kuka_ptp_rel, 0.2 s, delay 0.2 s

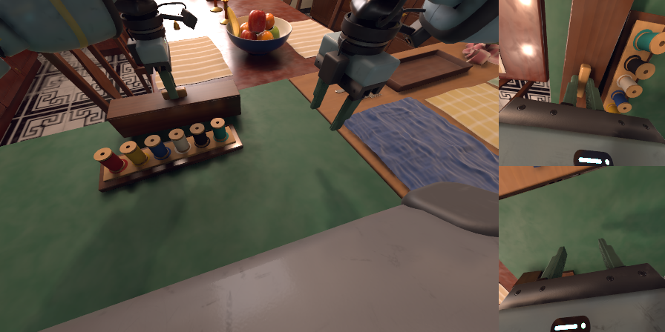R joints 150 57 -94 119 -71 96 -32, 446 -254 908, 0 1 -100, -100 -8 0, 60. L joints 141 3 -99 46 106 -93 -47, 661 51 883, 1 1 -100, -100 0 -1, 15. Torso joints 251. Base. Camera 227 -20 1137, 52 -16 -84, -30 -96 0

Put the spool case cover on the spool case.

L: PTP_REL {A1 1.19, A2 -1.02, A3 1.02, A4 -2.58, A5 0.00, A6 -2.14, A7 -1.20}
L: GRIP(0.0)
